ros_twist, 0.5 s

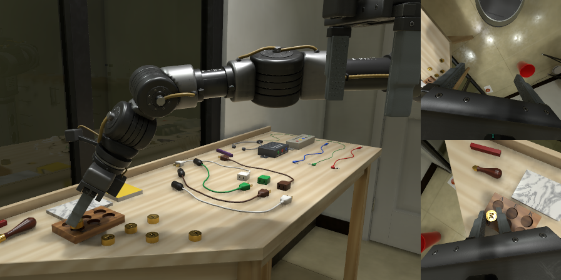R 827 -321 42, 53 -4 -85, -7 -100 0, 24. L 457 3 311, 0 0 -100, 0 100 0, 110. Camera 672 362 351, -15 -96 -23, -99 15 2

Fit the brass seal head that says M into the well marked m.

right_twist: {linear: {x: -0.001, y: 0.001, z: -0.017}, angular: {x: 0.00, y: 0.00, z: 0.00}}
right_gripper: {position: 0.019}
left_twist: {linear: {x: 0.000, y: 0.000, z: 0.000}, angular: {x: 0.00, y: 0.00, z: 0.00}}
left_gripper: {position: 0.110}
